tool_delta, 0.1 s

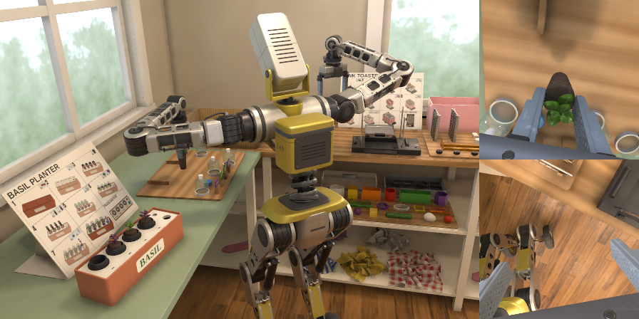R 372 466 1785, 0 100 0, 92 0 39, 110. L -266 629 1584, 0 100 1, 28 -1 96, 31. Base. Camera 1583, -2 39 92, 100 6 0

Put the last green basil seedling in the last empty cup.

R500500500 L505445493501500502494 B500500500
